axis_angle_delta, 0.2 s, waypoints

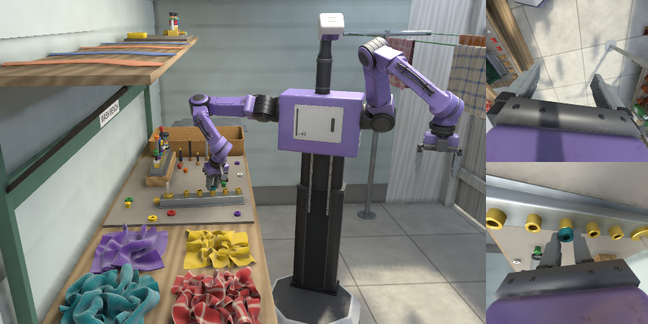R 307 -398 88, -26 -31 -91, 76 -64 0, 25. L 404 426 291, 0 0 -100, 0 100 0, 94. Base. Camera 1739 249 749, -89 -32 -33, -33 94 0

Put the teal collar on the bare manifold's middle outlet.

right position: 0.0 0.0 -0.1; rotation: 0.22 -0.95 0.23 0.1; gripper: 3.6
left position: 0.1 0.0 0.0
